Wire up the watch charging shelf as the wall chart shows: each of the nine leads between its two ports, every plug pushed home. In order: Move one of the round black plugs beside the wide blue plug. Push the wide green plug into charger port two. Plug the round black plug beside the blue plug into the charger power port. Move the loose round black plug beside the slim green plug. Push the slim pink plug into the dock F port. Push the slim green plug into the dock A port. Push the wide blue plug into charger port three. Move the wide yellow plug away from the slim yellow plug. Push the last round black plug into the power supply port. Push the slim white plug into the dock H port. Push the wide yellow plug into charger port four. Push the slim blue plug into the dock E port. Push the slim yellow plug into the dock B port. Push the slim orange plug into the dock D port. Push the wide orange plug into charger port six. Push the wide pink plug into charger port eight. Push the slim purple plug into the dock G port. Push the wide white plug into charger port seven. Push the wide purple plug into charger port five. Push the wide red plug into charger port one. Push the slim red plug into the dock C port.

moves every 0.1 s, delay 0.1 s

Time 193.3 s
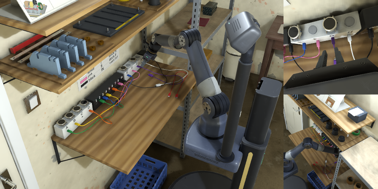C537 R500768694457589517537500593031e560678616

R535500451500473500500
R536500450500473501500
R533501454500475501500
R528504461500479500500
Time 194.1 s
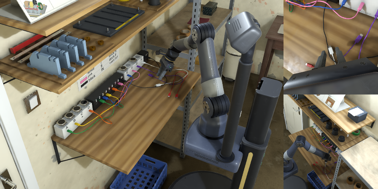C537 R523772661454588490477499597033e573666605

R500509499
R500504500
hold
hold
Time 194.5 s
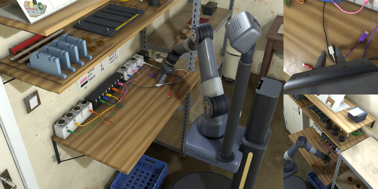C537 R524777660455588488476500597033e572668608

hold
R495499500500499500492
R489500501
R480503503500498500500
R475506504501498500500
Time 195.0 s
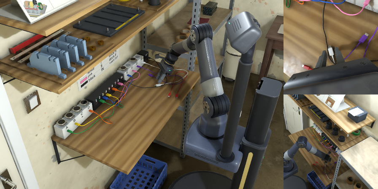C537 R521777661455588488475500597025e571669608

R478512503
R486515502500499500500
R493513501
R498508500
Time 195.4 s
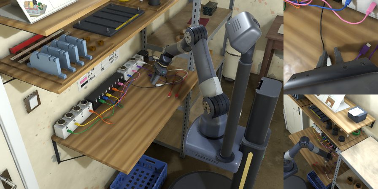C537 R513781662455589487472500596025e565673612

R502504496
R503501492
R504499489
R504499488
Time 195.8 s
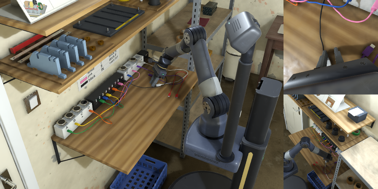C537 R512784661455589487472500596025e565674612

R504499491
R504500496
R508500501
R514499503
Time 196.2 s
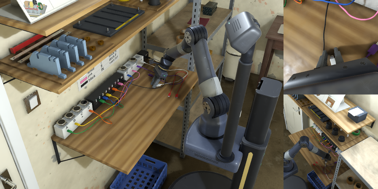C537 R514784657455589487472500596025e566672610

R519499504
R520500505
R515501505
R510502503
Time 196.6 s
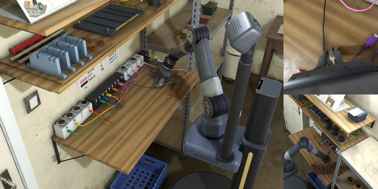C537 R521784659455588487472500596025e569671611

hold
hold
R503502500500500500475
hold
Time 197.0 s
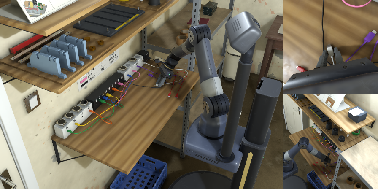C537 R523784660455588487472500596025e570671612

hold
hold
hold
hold
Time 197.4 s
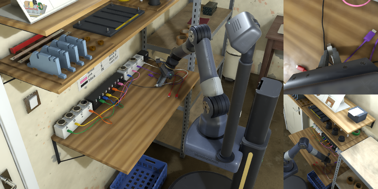C537 R523784660454588487472500596016e570671612

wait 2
R502496497
R503488494
R502473487500501500500
R500463480500503500500
R491461473500508500500
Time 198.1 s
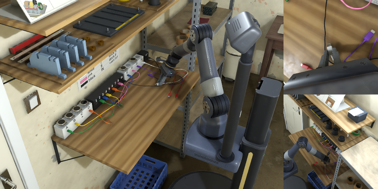C537 R524779658455588487473500596016e572668607

R479466468500513500500
R464477467499518500500
R453489468499521501500
R444496475500523501500
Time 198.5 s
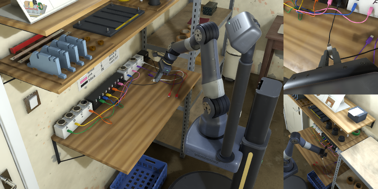C537 R515765645453588496491499600016e574659590

R440499483500524502500
R435499491500524502500
R434500497500523501500
R438503504500520501500
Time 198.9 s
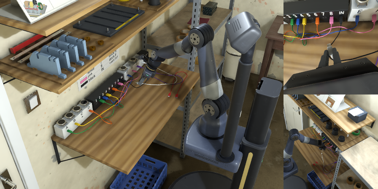C537 R490764638454588513526499597016e565659584

R446508509500516502500
R462517512501511502500
R477523512501506501500
R488522510
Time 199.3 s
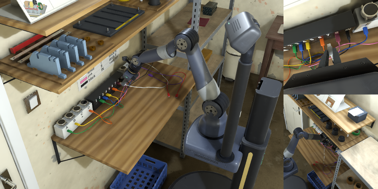C537 R467768640457587524548500588016e549667587

R494516506
R497508503
R499503502
R500501501
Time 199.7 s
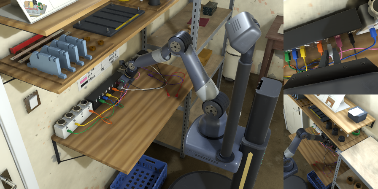C537 R463775643457587525550500587016e544672591

hold
hold
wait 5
R500499501
R499499502499500500500
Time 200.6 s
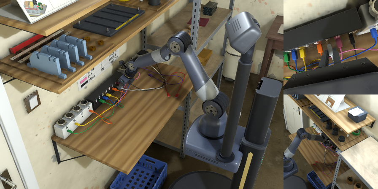C537 R463775643457587525550499587016e543672591

R499499502
R498499502
R496499503
R495499503
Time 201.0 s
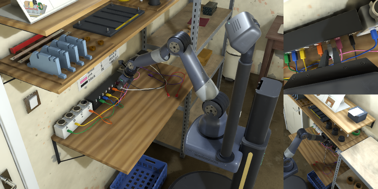C537 R462775644457587524549500587016e543673592

R494499504
R492499505
R491499506
R490500507
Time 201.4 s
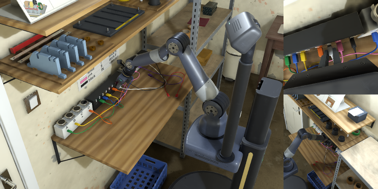C537 R460775645458588523549500587016e541674593

R492500505
hold
R498500502
R502500500
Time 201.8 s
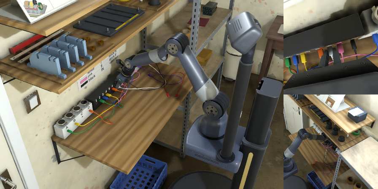C537 R459775646459588523550500587016e540675593

R503500499
R503499499
hold
hold
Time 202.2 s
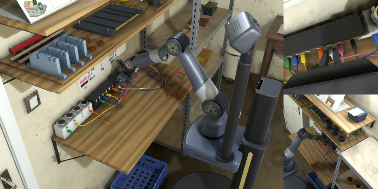C537 R459775646457587524550500587016e541674592

R503499499500500500510
R503499499500500500507
hold
hold
R501497500
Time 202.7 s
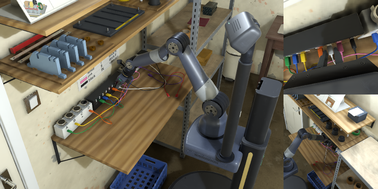C537 R460775645457587524550500587023e541674592

R503491499
R506483499
R511476501500501500500
R518477507500504500510
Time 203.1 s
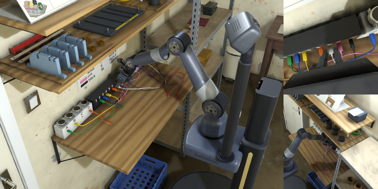C537 R461772645457587524550500587023e543672591

R528485517500507499500
R537493527500510499500
R546497536499512500500
R552499541499514500500
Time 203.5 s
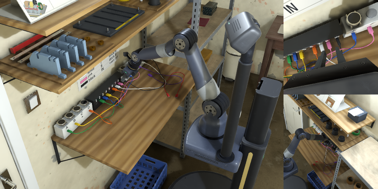C537 R472765652460587528558500582033e551667591

R554500542500515499500
R553500541500515499500
R553499542500515499500
R549502539500514499500
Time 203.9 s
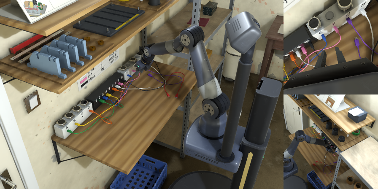C537 R494765670467588535574500568033e559666596

R541508532500511499500
R529516523500508500500
R517523513500505500500
R508524506
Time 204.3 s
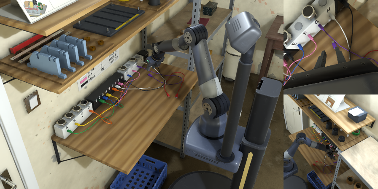C537 R511768683474588539584501555033e563667602

R503518502501501499500
R501510500
hold
hold
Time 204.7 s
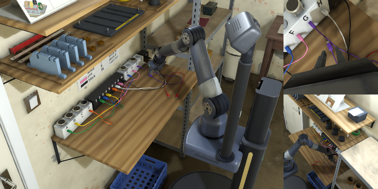C537 R514777685476588540585500553033e562670606

hold
hold
R501499497500496501492
R502500495500492501500
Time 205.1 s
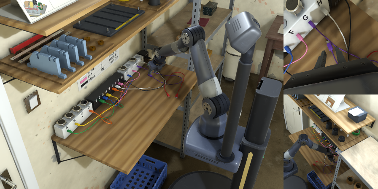C537 R514777685475588540585500553033e562670606

R503502495500490500500
R503505495499490500500
R502510497499494500500
R501514499
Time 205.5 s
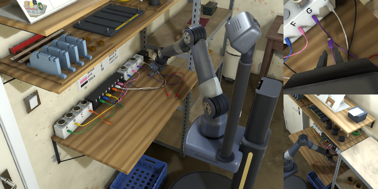C537 R515778683470588536577500564025e563670606

R501512501
R501508503
R499503505
R496500507
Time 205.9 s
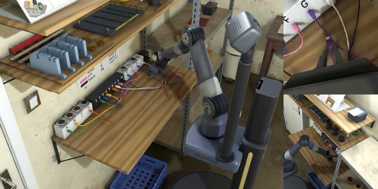C537 R515783684470588535576500565025e562672609

R492500510
R490501511
R493502509
R496502505
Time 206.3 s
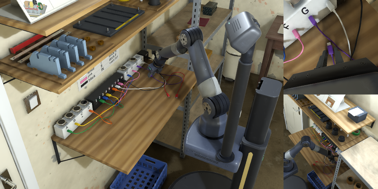C537 R511784688470589535576500565025e560675612

hold
R499501501501500501475
hold
hold
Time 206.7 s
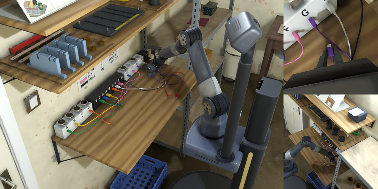C537 R511784689469588536576500564019e560676613

hold
hold
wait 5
R500501496
R501500492
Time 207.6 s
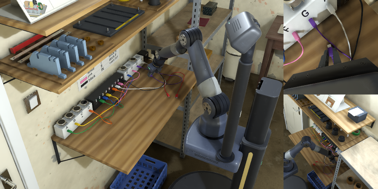C537 R511784690469588536576500564016e560676613

R503495485
R505487480
R505473477499499500500
R504463475
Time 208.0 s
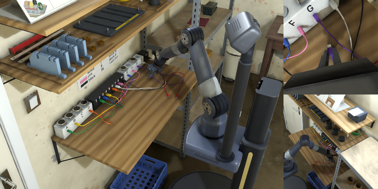C537 R512780683469588536576500565016e561672609

R498461472500498500500
R491466469500496500500
R483477463500494500500
R477489459500493500500
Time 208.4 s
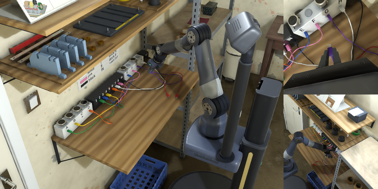C537 R509765671467588535573500568016e566663595

R471496458500493500500
R468498459500493500500
R465500461500493500500
R460499463500493500500
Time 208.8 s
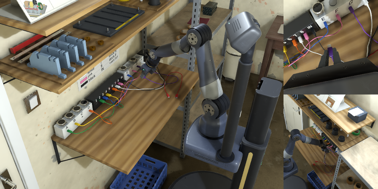C537 R496763653464588531566500575016e565660587

R456499466499493501500
R454499468499493501500
R452500469500493501500
R450500471500493501500
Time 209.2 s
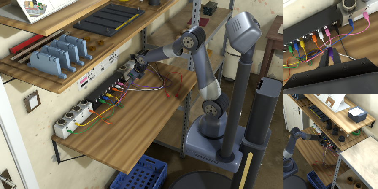C537 R477763638461588527558500582016e558662583

R456503477500494500500
R464507482500495500500
R474516490500497501500
R483522497
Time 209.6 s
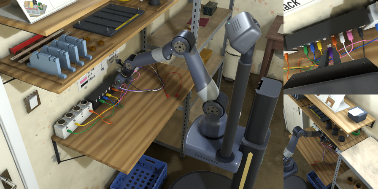C537 R458766629459588524551500586016e547667582

R491521501
R496515502
R498507502
R499503501
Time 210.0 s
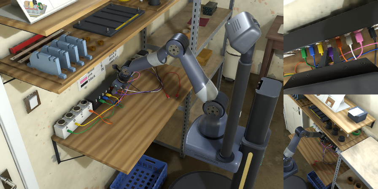C537 R454774629459588524551500586016e540671584

R500501501
hold
hold
R501499500
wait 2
R500500500500499499500
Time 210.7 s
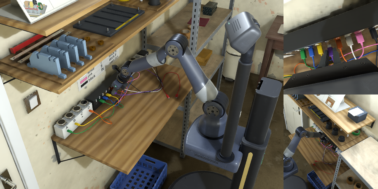C537 R454775630458588524551500586016e539672585

R499500501500498499500
R498500501
R498499501499499500500
R497499502
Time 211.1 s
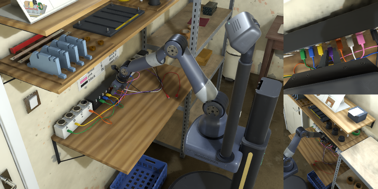C537 R453775630459588523549500587016e538673585

R495499504
R494500504
R493499505
R490499505
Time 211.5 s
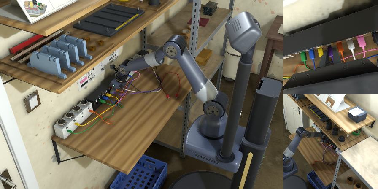C537 R451775631460589522549500587016e537674586

R489499506
hold
hold
R498499501
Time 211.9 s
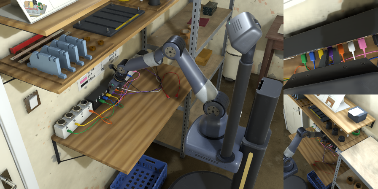C537 R450775632461589522549500587016e536676587

R502499499
R503499498
hold
hold
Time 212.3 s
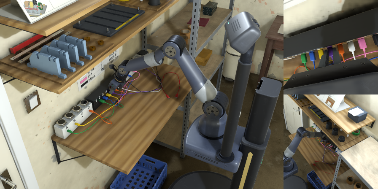C537 R450775632459588523549500587016e537675586

hold
R503499499500500500510
R503499499500500500507
hold
hold
